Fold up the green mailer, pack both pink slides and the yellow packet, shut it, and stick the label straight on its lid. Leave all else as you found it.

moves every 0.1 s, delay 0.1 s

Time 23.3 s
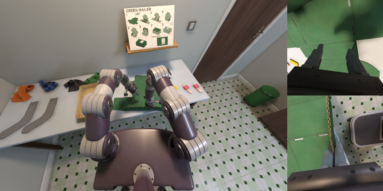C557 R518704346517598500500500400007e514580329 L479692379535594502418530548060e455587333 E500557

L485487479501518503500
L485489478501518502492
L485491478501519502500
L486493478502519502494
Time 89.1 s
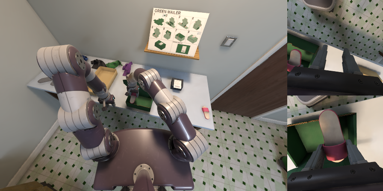C557 R476684370500600500404500526057e505581325 L436664333501600501400501500040e441543307 E500557

hold
R502503506
R504507513
R506514517
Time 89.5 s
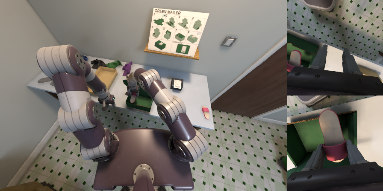C557 R477685372500600500404500526057e505582325 L436664333501600501400501500040e441543307 E500557

R506521519
R504528512
R501533504
R500534500501500500500
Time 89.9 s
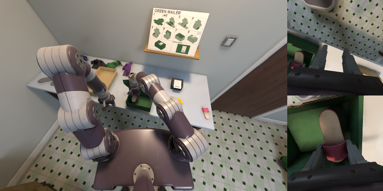C557 R479696378500600500404500526057e506594329 L436664333501600501400501500040e441543306 E500557

R501534498
R501529499
R501524499
R501517499
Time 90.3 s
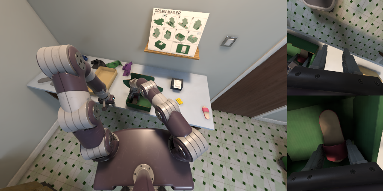C557 R479710378500600500404500526057e505608330 L436664333501600501400501500040e441543307 E500557

R500511499
R500505499
hold
R501499499
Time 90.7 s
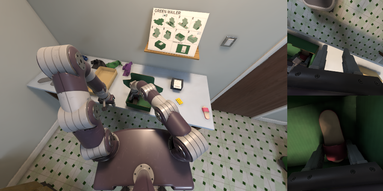C557 R479714378500600500404500526057e505614330 L436664333501600501400501500040e441543307 E500557

hold
R501499499500500500512
hold
R501497499
R501487499
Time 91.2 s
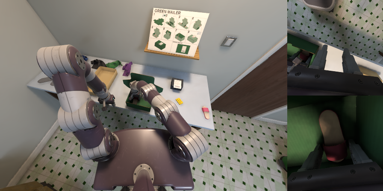C557 R479714378500600500404500526069e505614330 L436664333501600501400501500040e441543307 E500557

R501475499
R501461499
R502451498
R507448497
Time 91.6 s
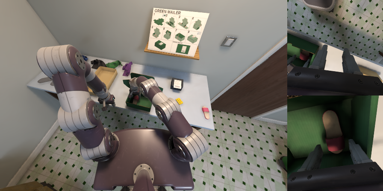C557 R479702378500600501404500526069e505603330 L436664333501600501400501500040e441543307 E500557

R516452494
R532469490500499500500
R546487486501499499500
R552497485501499499500
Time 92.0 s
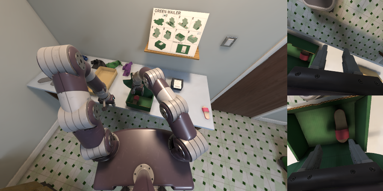C557 R486686376500600501403499526069e510583328 L436664333501600501400501500040e441543307 E500557

R554501484500498499500e526478503 Le500500500
R554502484500498499500
R553502484501499499500
R553502484501499500500
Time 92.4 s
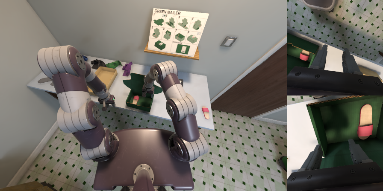C557 R511686369500600503403500523069e521572328 L436665333501600501400501500040e440543307 E500557

R553502484501498500504
R554502484
R553502485501499499500
R553502485501499499500
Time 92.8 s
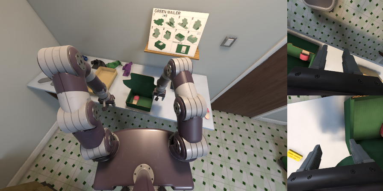C557 R533687362500600505402499521073e535567328 L436665333501600501400501500040e440543307 E500557

R553502484501498499500
R553502484
R553502485501499499500
R553502484501499498500
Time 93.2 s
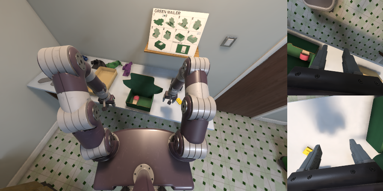C557 R556688356500600506402499519073e551566327 L436665333501600501400501500040e440543307 E500557

R553502484501499498505
R553502485501498499500
R554502484501498499500
R554502484501499499500
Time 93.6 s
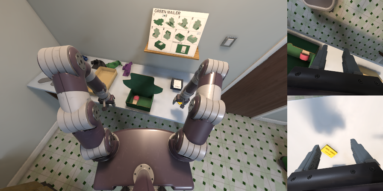C557 R579689350501600508401499516078e567566323 L436665333501600501400501500040e440543307 E500557

R553502484501499499500
R553503483501499499500
R553502484501499499500
R553502484501498499500
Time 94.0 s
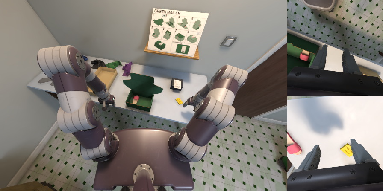C557 R601690343501599510401499514078e582568316 L436665333501600501400501500040e440543307 E500557

R553502484501498499504
R553502484501499499500
R552502484501499499500
R552502484501499499500
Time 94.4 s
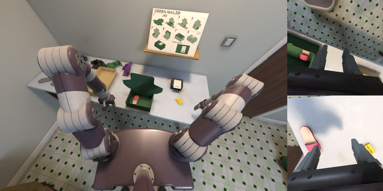C557 R624691337500599512401499512082e595573308 L436665333501600501400501500040e440543307 E500557

R551501485501499499500
R541501487501499499500
R530500490501499498503
R516500495
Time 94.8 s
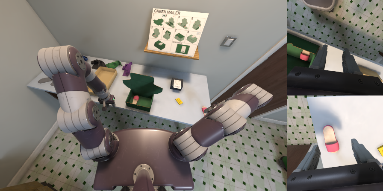C557 R643692331500599514401499510082e605580301 L436665333501600501400501500040e440543307 E500557

R504499498
hold
R499499499
hold
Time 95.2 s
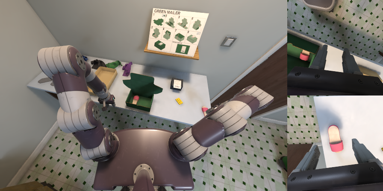C557 R646692330502599514400500510085e607581300 L436665333501600501400501500040e440543307 E500557

hold
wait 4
R498498499
hold
hold
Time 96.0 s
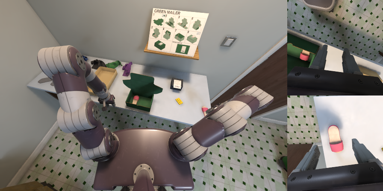C557 R646692330502599514400500510085e607581300 L436665333501600501400501500040e440543307 E500557

hold
R500499511 Le502503494
R502503523500500500491
R502516528
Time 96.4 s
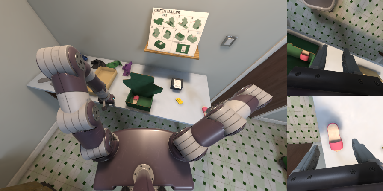C557 R646691334502599514400500510084e607580301 L436663333501600501400501500040e440542306 E500557

R502528527500499500492
R501532518
R500527507
R499514501
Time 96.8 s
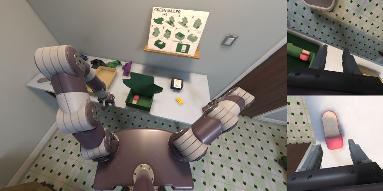C557 R647703343501599513400500509068e607594307 L436663333501600501400501500040e440542305 E500557

R499504499
hold
hold
R499502499
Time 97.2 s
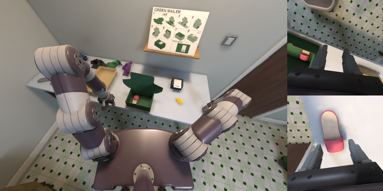C557 R647705344501599514400500509068e607598308 L436663333501600501400501500040e440542305 E500557

R499507499
R499512499
R499514499
R499512499
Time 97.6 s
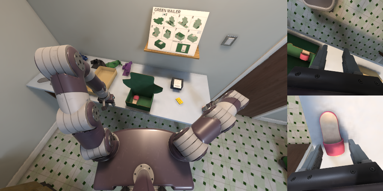C557 R647710344501599513400500509068e608601308 L436663333501600501400501500040e440542305 E500557

R499508499
hold
R499500499
hold
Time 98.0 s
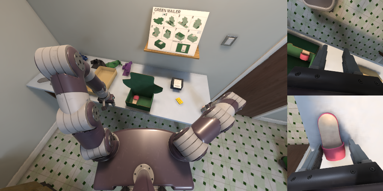C557 R647713343501599514400500509068e608604308 L436663333501600501400501500040e440542305 E500557

R499499499501500500476
hold
hold
hold
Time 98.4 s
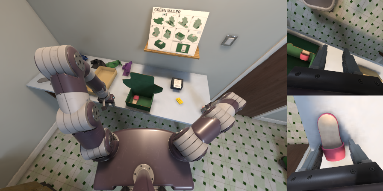C557 R647713343501599514400500509068e608604308 L436663333501600501400501500040e440542305 E500557

hold
hold
hold
hold
R499496500
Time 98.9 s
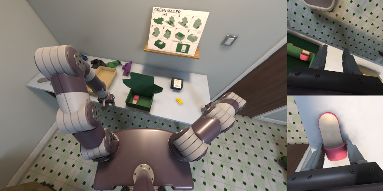C557 R647713343501599514400500509057e608604308 L436663333501600501400501500040e440542305 E500557

R499487500
R499476499
R499462499
R496452499
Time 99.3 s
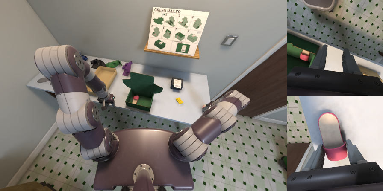C557 R647706343501599515400500509057e607599307 L435663333501600501400501500040e440542305 E500557

R485454499
R472462499499501501500
R460476500
R451488501500501501500
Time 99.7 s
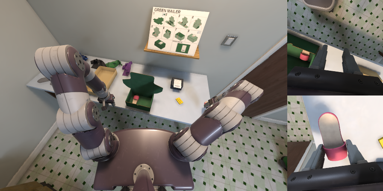C557 R639688344502599514400501510057e602581307 L436663333501600501400501500040e440542305 E500557

R447495502500502501500
R446496502
R446496501500502501500
R447496501
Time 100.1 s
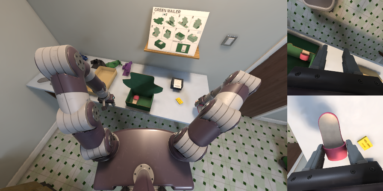C557 R620686345502599514401500512057e592570310 L436663333501600501400501500040e440542305 E500557

R446496500500502501500
R446496501
R447496502500502501500
R447496501
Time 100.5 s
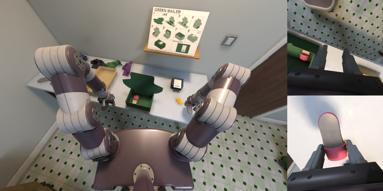C557 R594685346503599514401500515057e579564313 L436663333501600501400501500040e440542305 E500557

R447495501500501501500
R447495502500502501500
R447496502500502501500
R447496502500502501500
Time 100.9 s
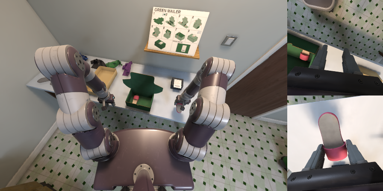C557 R572683347503599514402500518057e565560317 L436663333501600501400501500040e441542305 E500557

R447495502
R448495503500501501500
R455496504500502501500
R462496505
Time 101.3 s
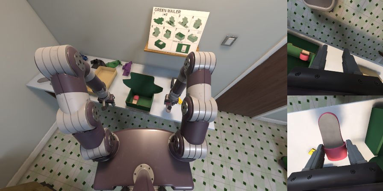C557 R550682347503599514402500521057e549557322 L436663333501600501400501500040e441542305 E500557

R467497505
R471498506500501500500
R476498507e481502500 Le500500501
R478498509
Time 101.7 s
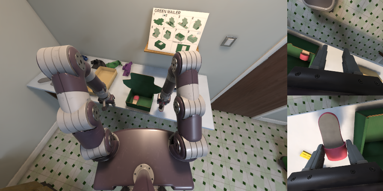C557 R537683350504599515403500522057e537558324 L436665333501600501400501500040e440544306 E500557

R475496508500501501500
R473495509e482502499 Le500499500
R466499515499501500500e479508497
R454499518499502501500
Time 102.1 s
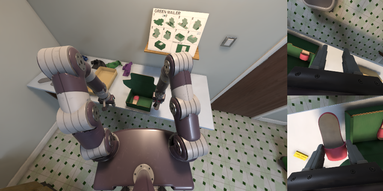C557 R528682354504599514403501524057e531558325 L436664333501600501400501500040e441542306 E500557

R447498519
R453500519500501501500
R464500515501501501500
R476500510501501501500
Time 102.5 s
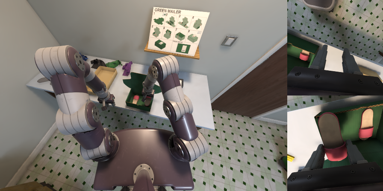C557 R507681362504599513403501526057e519563323 L436663333501600501400501500040e441542305 E500557

R489500504
hold
R501499499
hold
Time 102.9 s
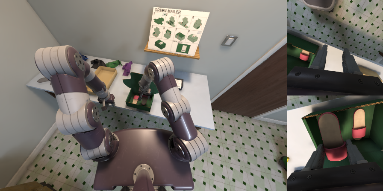C557 R502682364503599514403500526057e515565323 L436663333501600501400501500040e441542305 E500557

hold
hold
R502500499
R503500499
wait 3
